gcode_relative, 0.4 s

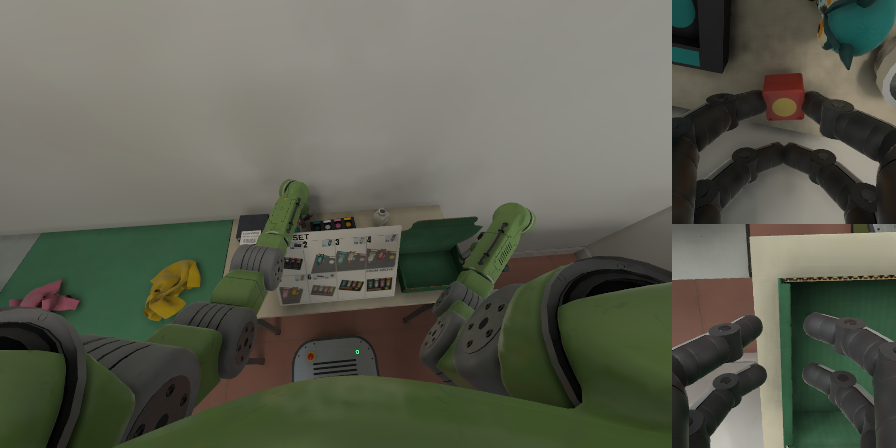R 350 -519 894, -17 0 -98, 1 100 0, 25, tips 18 -21 147, 18 20 147, -18 20 146, -18 -20 146. L 656 107 843, 26 7 -96, -26 97 0, 18, tips 18 17 146, 18 -17 146, -18 -5 142, -18 6 142. Base. Head -5 58. Camera 104 -8 1656, 53 -5 -85, -9 -100 0

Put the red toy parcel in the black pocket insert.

T1 G91 G1 X0.0 Y0.0 Z0.0 A0.0 B0.0 C0.0 S25.1
T2 G91 G1 X-20.8 Y-42.5 Z41.9 A3.3 B0.9 C-21.3 S3.1
T2 M100 (thumb) 0.0 3.3 1.7
T2 M100 (index) 0.0 -5.5 3.6
T2 M100 (middle) 0.0 -5.0 3.4
T2 M100 (ring) 0.0 4.5 3.2
